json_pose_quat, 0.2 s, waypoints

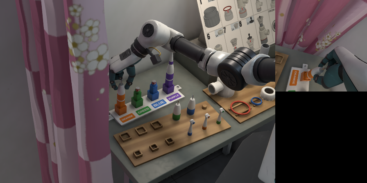R 630 -253 928, 2 1 -100, 70 71 2, 12, tips 17 27 125, 15 63 126, 7 45 69, -10 41 62, -22 41 56. Base. Camera -25 711 1930, 39 -64 -66, -84 -55 4
{"arm": {"position": [0.630, -0.253, 0.928], "rotation": [0.007, 0.379, 0.925, 0.010], "gripper": 0.012, "thumb": [0.017, 0.027, 0.125], "index": [0.015, 0.063, 0.126], "middle": [0.007, 0.045, 0.069], "ring": [-0.010, 0.041, 0.062], "little": [-0.022, 0.041, 0.056]}, "base": [0.000, 0.000, 0.000]}

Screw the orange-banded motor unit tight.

{"arm": {"position": [0.629, -0.253, 0.929], "gripper": 0.015, "thumb": [0.010, 0.025, 0.124], "index": [0.021, 0.065, 0.125], "middle": [0.007, 0.045, 0.068], "little": [-0.022, 0.041, 0.055]}, "base": [0.001, 0.001, 0.000]}
